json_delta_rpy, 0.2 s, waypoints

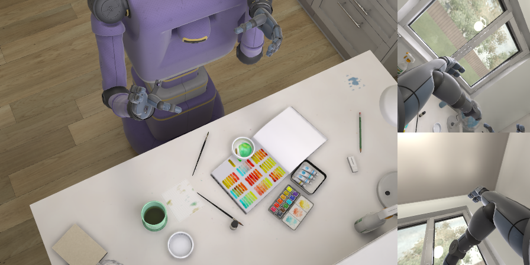R 531 -268 552, 73 47 50, -14 -61 78, 83, tips 17 -31 90, 26 113 92, 7 113 92. L 464 22 564, 43 -90 10, -90 -43 -4, 83, tips 17 11 104, 26 -92 107, 7 -92 107. Camera 984 -449 1432, -36 23 -91, 44 89 5

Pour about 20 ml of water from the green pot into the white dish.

{"right": {"position": {"x": 41.5, "y": 13.5, "z": -66.7}, "rotation": {"roll": -5.0, "pitch": 15.9, "yaw": 6.4}, "thumb": {"thumb_x": -0.1, "thumb_y": -0.2, "thumb_z": -0.2}, "index": {"index_x": 0.0, "index_y": -0.8, "index_z": 0.6}, "middle": {"middle_x": 0.0, "middle_y": -0.8, "middle_z": 0.6}}, "left": {"position": {"x": 0.1, "y": -0.1, "z": -0.2}}}
